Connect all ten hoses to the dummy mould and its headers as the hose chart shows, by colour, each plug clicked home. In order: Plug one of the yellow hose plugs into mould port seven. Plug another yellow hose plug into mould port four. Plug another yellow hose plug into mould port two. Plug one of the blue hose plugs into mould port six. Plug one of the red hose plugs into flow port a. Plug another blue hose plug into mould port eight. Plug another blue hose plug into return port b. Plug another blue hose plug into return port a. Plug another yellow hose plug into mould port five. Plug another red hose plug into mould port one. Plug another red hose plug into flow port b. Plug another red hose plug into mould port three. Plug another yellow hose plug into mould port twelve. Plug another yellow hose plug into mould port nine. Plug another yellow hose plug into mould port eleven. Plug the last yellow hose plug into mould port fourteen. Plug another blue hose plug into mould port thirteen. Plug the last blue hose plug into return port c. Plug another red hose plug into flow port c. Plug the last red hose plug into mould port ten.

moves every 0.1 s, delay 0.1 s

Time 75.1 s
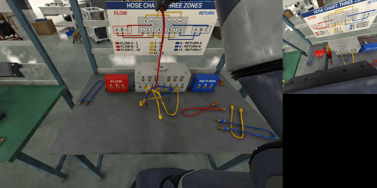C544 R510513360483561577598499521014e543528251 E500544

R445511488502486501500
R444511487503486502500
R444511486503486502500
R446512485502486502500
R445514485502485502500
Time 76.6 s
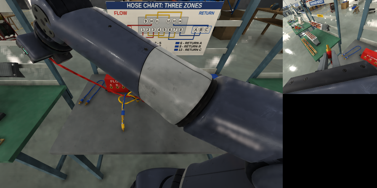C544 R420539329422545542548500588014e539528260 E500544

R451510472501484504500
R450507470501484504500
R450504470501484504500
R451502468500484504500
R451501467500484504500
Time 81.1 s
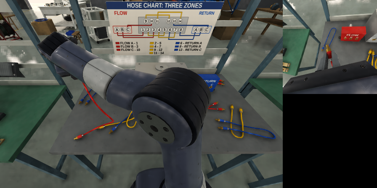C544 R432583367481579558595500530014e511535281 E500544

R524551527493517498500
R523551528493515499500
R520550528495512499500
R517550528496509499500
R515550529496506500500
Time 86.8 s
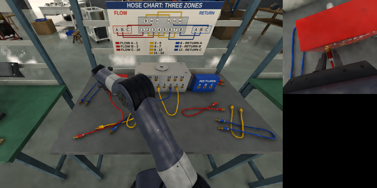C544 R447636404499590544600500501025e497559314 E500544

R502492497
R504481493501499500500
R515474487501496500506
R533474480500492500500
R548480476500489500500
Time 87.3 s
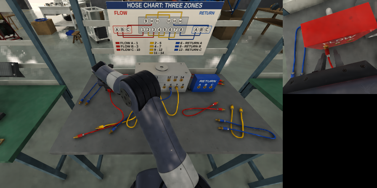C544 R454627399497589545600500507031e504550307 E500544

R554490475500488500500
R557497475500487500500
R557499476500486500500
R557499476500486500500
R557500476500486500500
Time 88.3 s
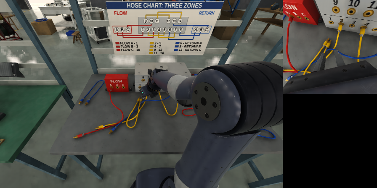C544 R514624374474588539584500554031e537530278 E500544

R556500476500485500500
R557499476500485500500
R558499477500486500500
R556500477500486500500
R557501476500486500500
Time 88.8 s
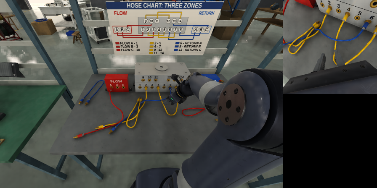C544 R545624361464587533567500574031e543529273 E500544

R557500476500486500500
R557500477499486500500
R558501477499485499500
R558503476500485499500
R558504476500486500500
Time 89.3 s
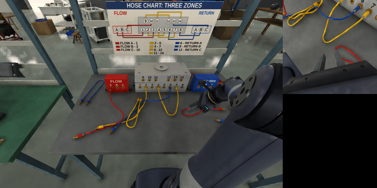C544 R575624348457587523546499589031e554531277 E500544

R559506476499486500500
R557509477499486500500
R555510477499486500500
R551510479499487500500
R545510482499489500500
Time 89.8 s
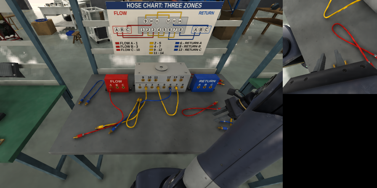C544 R605628336452587512522499597031e572538284 E500544

R535508485499492500500
R526506489499494499500
R516504493499496499500
R507502497
hold
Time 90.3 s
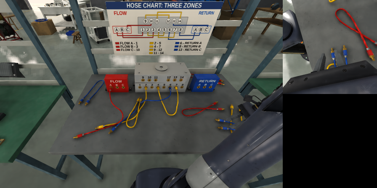C544 R617632330451587506513500599031e581543286 E500544

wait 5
R499500500
hold
R499500500
hold
hold
R501509502500502496500
R502520503500505493500
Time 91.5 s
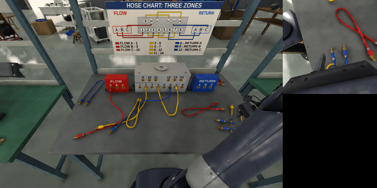C544 R617632331452587506513500599031e581542287 E500544

R501525502499505493500
R501526501499504494500
R501521501
R500513501
R499506500
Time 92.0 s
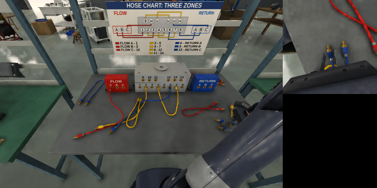C544 R618644332460591508520500598031e582544288 E500544

hold
hold
R500500500500500500468
hold
hold
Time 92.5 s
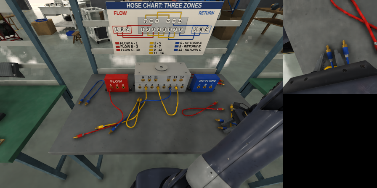C544 R617646332460591508520500598022e582544289 E500544

hold
hold
R500499499
hold
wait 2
R500487500500501500500
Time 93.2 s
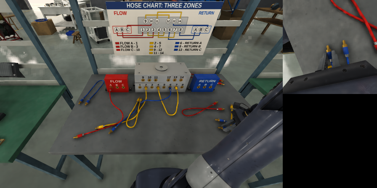C544 R618645332461592508520500598015e582544288 E500544

R501473500500502500500
R504457501501508501500
R508446502501516503500
R514443503502524505500
R518448505503529506500
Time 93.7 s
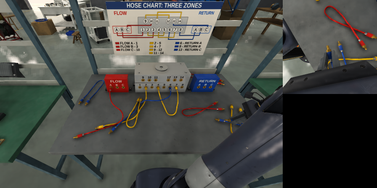C544 R621622333460590519541499591015e576539282 E500544

R520452505504532506500
R521454505504533506500
R521455505505533505500
R522455506506533504500
R523454506507533504500
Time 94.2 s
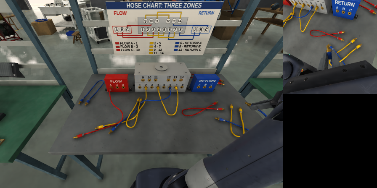C544 R633597336472583548586499551015e572535274 E500544

R524453505507532503500
R525449504509531502500
R526444504511531501500
R527439504514528500500
R526438505516524499500
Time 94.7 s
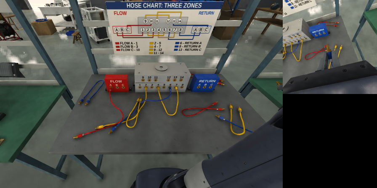C544 R647568338504570571600499496015e565532269 E500544

R526436504517521498500
R526434503518520496500
R526434503518519494500
R525436503517519493500
R524438502516518493500
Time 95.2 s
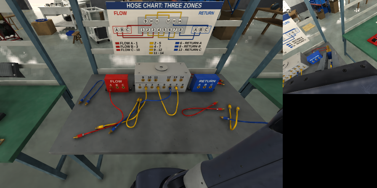C544 R661533340537543582591500459015e562531267 E500544

R522443501514517492500
R520450500512515492500
R516458500510512493500
R512469500507509495500
R509477500505507496500
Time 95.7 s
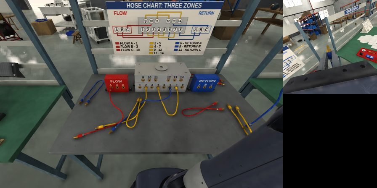C544 R671508340560521577578500438015e563531269 E500544

R505487499503504497500
hold
hold
R499500500
hold
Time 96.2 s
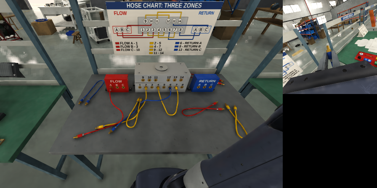C544 R672505340564517575576500435015e563532269 E500544

hold
hold
hold
hold
hold
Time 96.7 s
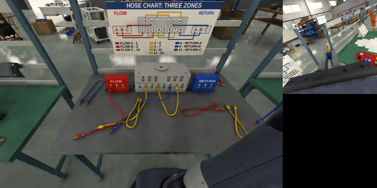C544 R672505340564518575576500435015e563532269 E500544

hold
hold
hold
hold
hold
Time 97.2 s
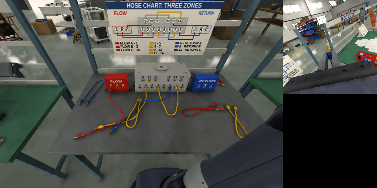C544 R672505340564518575576500435015e563532269 E500544

hold
hold
hold
hold
hold
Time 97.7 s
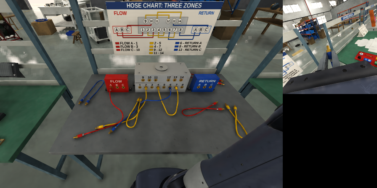C544 R672505340564518575576500435015e563532269 E500544

hold
hold
hold
hold
hold
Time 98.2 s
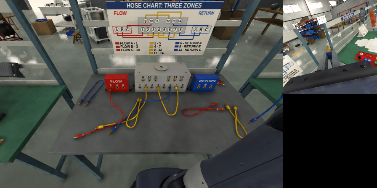C544 R672505340564518575576500435015e563532269 E500544

hold
hold
hold
hold
hold
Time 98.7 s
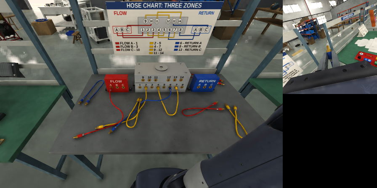C544 R672505340564518575576500435015e563532269 E500544

hold
hold
hold
hold
hold
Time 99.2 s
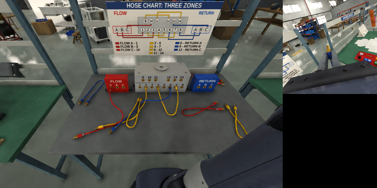C544 R672505340564518575576500435015e563532269 E500544

hold
hold
hold
hold
hold
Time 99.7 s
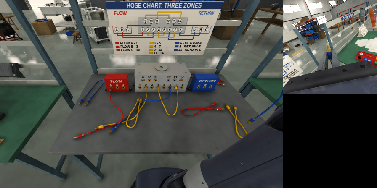C544 R672505340564518575576500435015e563532269 E500544

hold
hold
hold
hold
hold
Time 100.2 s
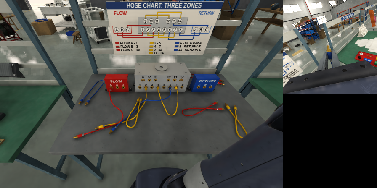C544 R672505340564518575576500435015e563532269 E500544

hold
hold
R485501502497497502500
R470503505494493505500
R455504507491490507500
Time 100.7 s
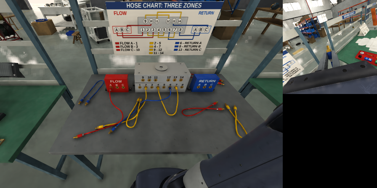C544 R666506341559523577579500439015e561531268 E500544

R447505508489488508500
R447505508488488507500
R451505507488489507500
R457505506490490506500
R460504505491491505500
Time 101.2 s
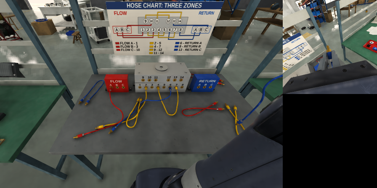C544 R640508345539545580590500456015e554529267 E500544

R463504505491492504500
R464505505491492504500
R466508505491492503500
R467511507492492503500
R470515508492493503500
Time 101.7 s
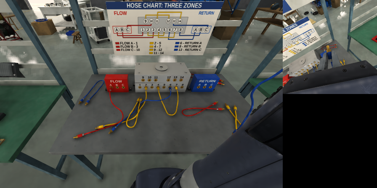C544 R621512348525559577595500470015e550529267 E500544

R473519509493494502500
R476524509494494502500
R479527510495495501500
R483533512495496501500
R484538514496497501500
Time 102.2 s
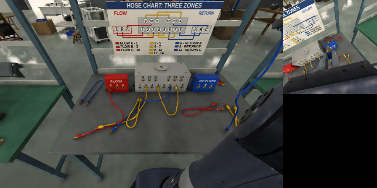C544 R609526354516568572598500479015e544528264 E500544

R483547517496497501500
R481554519495496501500
R480559521494496501500
R480560522494496501500
R479560521495496501500
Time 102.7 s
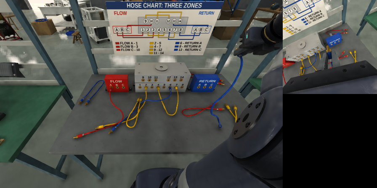C544 R599556365510575566599500485015e541528262 E500544

R479561521495496501500
R480560521495496501500
R480560521494496501500
R479561521494496500500
R479560522495495500500
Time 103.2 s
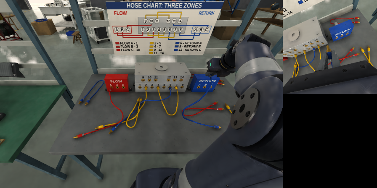C544 R587589377504581558600500493015e544528269 E500544

R480559522495495500500
R481560522495496501500
R483558522495497501500
R486552523496497500500
R491545522
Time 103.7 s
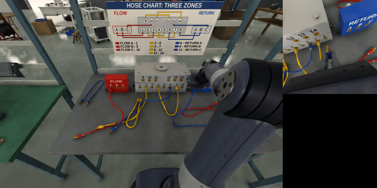C544 R578621390500586550600500500015e550533289 E500544

R495537520499499500500
R498526516
R499518513
R500509507
hold
